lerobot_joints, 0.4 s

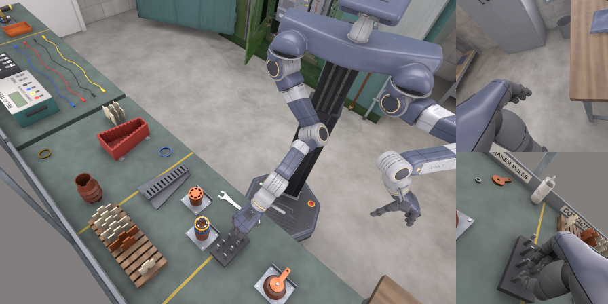R joints -58 49 75 75 -59 -51 19, 598 -118 82, 6 -3 -100, 90 -42 7, 4, tips 15 33 125, 16 60 125, 6 44 74, -10 40 66, -21 39 60. L joints 53 94 -93 109 76 -115 158, 410 309 249, 11 -5 -99, 23 -97 7, 96, tips 15 12 123, 21 -106 124, 4 -106 125, -13 -107 122, -28 -104 102. Torso joints 684. Base. Camera 1002 -67 1051, -59 -21 -78, -40 91 6
{"right_j1.pos": -58.2, "right_j2.pos": 49.3, "right_j3.pos": 75.1, "right_j4.pos": 74.6, "right_j5.pos": -59.3, "right_j6.pos": -51.4, "right_j7.pos": 18.8, "right_grip.pos": 5, "right_thumb_x.pos": 15.0, "right_thumb_y.pos": 32.5, "right_thumb_z.pos": 124.6, "right_index_x.pos": 15.7, "right_index_y.pos": 60.1, "right_index_z.pos": 125.1, "right_middle_x.pos": 6.1, "right_middle_y.pos": 43.8, "right_middle_z.pos": 74.3, "right_ring_x.pos": -9.7, "right_ring_y.pos": 40.4, "right_ring_z.pos": 66.2, "right_little_x.pos": -21.2, "right_little_y.pos": 39.1, "right_little_z.pos": 59.6, "left_j1.pos": 53.2, "left_j2.pos": 94.0, "left_j3.pos": -93.0, "left_j4.pos": 108.9, "left_j5.pos": 75.7, "left_j6.pos": -114.6, "left_j7.pos": 157.5, "left_grip.pos": 100, "left_thumb_x.pos": 15.0, "left_thumb_y.pos": 12.0, "left_thumb_z.pos": 123.1, "left_index_x.pos": 21.1, "left_index_y.pos": -105.7, "left_index_z.pos": 124.2, "left_middle_x.pos": 4.0, "left_middle_y.pos": -106.2, "left_middle_z.pos": 125.3, "left_ring_x.pos": -12.6, "left_ring_y.pos": -106.9, "left_ring_z.pos": 121.6, "left_little_x.pos": -28.1, "left_little_y.pos": -104.4, "left_little_z.pos": 102.2, "t1.pos": 683.6, "forward.pos": 0.0, "left.pos": 0.0, "turn_left.pos": 0.0}

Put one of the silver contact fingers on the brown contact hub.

{"right_j1.pos": -58.0, "right_j2.pos": 48.3, "right_j3.pos": 75.6, "right_j4.pos": 73.1, "right_j5.pos": -59.3, "right_j6.pos": -49.8, "right_j7.pos": 20.0, "right_grip.pos": 5, "right_thumb_x.pos": 14.9, "right_thumb_y.pos": 32.7, "right_thumb_z.pos": 124.4, "right_index_x.pos": 15.6, "right_index_y.pos": 60.8, "right_index_z.pos": 125.3, "right_middle_x.pos": 6.0, "right_middle_y.pos": 43.7, "right_middle_z.pos": 73.5, "right_ring_x.pos": -9.7, "right_ring_y.pos": 40.5, "right_ring_z.pos": 65.4, "right_little_x.pos": -20.6, "right_little_y.pos": 39.1, "right_little_z.pos": 59.2, "left_j1.pos": 53.2, "left_j2.pos": 94.0, "left_j3.pos": -93.0, "left_j4.pos": 108.9, "left_j5.pos": 75.7, "left_j6.pos": -114.6, "left_j7.pos": 157.5, "left_grip.pos": 100, "left_thumb_x.pos": 15.0, "left_thumb_y.pos": 12.0, "left_thumb_z.pos": 123.1, "left_index_x.pos": 21.1, "left_index_y.pos": -105.7, "left_index_z.pos": 124.2, "left_middle_x.pos": 4.0, "left_middle_y.pos": -106.2, "left_middle_z.pos": 125.3, "left_ring_x.pos": -12.6, "left_ring_y.pos": -106.9, "left_ring_z.pos": 121.6, "left_little_x.pos": -28.1, "left_little_y.pos": -104.4, "left_little_z.pos": 102.2, "t1.pos": 683.7, "forward.pos": -0.1, "left.pos": -0.1, "turn_left.pos": 0.0}
